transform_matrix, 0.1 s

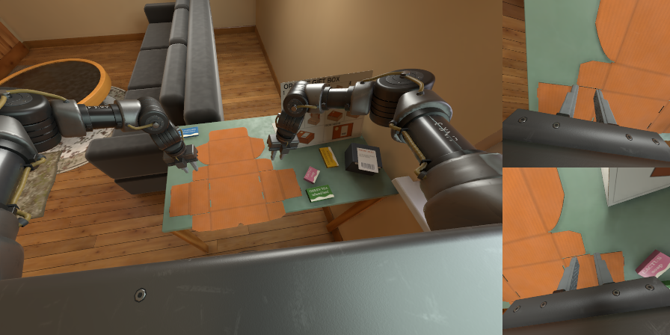R 552 -164 75, 0 10 -99, 6 -99 -10, 29. L 529 198 74, 0 -10 -99, 6 -99 10, 30. Base. Head -6 58. Camera 118 -8 705, 53 -5 -85, -10 -99 0
right matrix: 0.998 0.058 -0.004 0.552 0.058 -0.993 0.100 -0.164 0.002 -0.100 -0.995 0.075; gripper: 0.029
left matrix: 0.998 0.061 0.005 0.529 0.061 -0.993 -0.103 0.198 -0.001 0.103 -0.995 0.074; gripper: 0.030
base: 0.000 0.000 0.000
head: -0.103 1.013

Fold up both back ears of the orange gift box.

right matrix: 0.998 0.059 -0.004 0.553 0.059 -0.992 0.113 -0.150 0.003 -0.113 -0.994 0.040
left matrix: 0.998 0.062 0.003 0.530 0.062 -0.991 -0.116 0.207 -0.004 0.116 -0.993 0.039
